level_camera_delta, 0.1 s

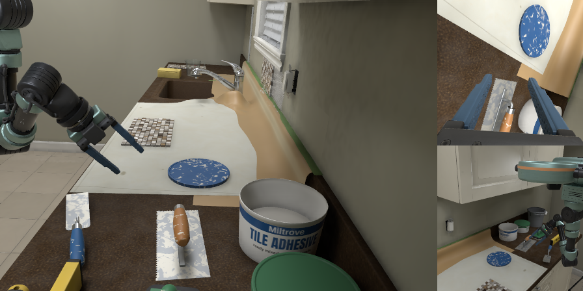R -190 333 729, 52 76 40, 70 -64 31, 60. Camera 467, 2 37 93, 100 -6 0

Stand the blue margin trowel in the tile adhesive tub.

R498501493499501503500
